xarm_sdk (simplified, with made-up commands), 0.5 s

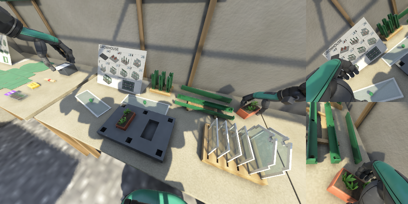R 602 -495 45, 0 0 -100, 85 53 -1, 67, tips 15 6 125, 21 88 125, 4 88 125, -12 89 122, -27 88 110. L 519 442 311, 0 0 -100, -94 34 0, 64, tips 15 -7 125, 21 -86 125, 4 -86 125, -13 -87 122, -28 -89 109. Base. Head 7 37. Camera 144 10 491, 71 9 -70, 12 -99 -2
right.set_servo_cartesian([601.8, -495.4, 44.8, -179.7, -0.1, 121.9])
right.set_gripper_position(594)
right.move_thumb(15.3, 5.7, 124.5)
right.move_index(21.0, 88.0, 125.5)
right.move_middle(4.1, 87.7, 125.3)
right.move_ring(-12.4, 88.9, 121.7)
right.move_little(-27.2, 87.6, 109.6)
left.set_servo_cartesian([519.1, 441.9, 311.5, -179.7, 0.0, -109.9])
left.set_gripper_position(568)
left.move_thumb(14.8, -7.0, 124.6)
left.move_index(21.1, -86.0, 125.4)
left.move_middle(4.0, -86.3, 125.2)
left.move_ring(-12.9, -87.0, 121.6)
left.move_little(-27.7, -88.7, 109.2)
base.move(0.0, 0.0, 0.0)
head.move(6.7, 36.7)

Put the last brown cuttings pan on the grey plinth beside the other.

right.set_servo_cartesian([602.0, -495.4, 44.4, -179.7, -0.1, 121.9])
right.set_gripper_position(441)
right.move_thumb(15.4, 14.1, 124.6)
right.move_index(21.0, 78.1, 125.5)
right.move_middle(4.1, 78.0, 125.4)
right.move_ring(-12.3, 79.0, 121.7)
right.move_little(-27.5, 85.5, 108.7)
left.set_servo_cartesian([519.3, 441.9, 311.3, -179.7, 0.0, -109.9])
left.set_gripper_position(573)
left.move_thumb(14.7, -6.4, 124.6)
left.move_index(21.0, -86.2, 125.4)
left.move_middle(4.1, -85.9, 125.2)
left.move_ring(-12.8, -87.2, 121.6)
left.move_little(-27.5, -88.5, 109.2)
base.move(-0.2, 0.1, 0.0)
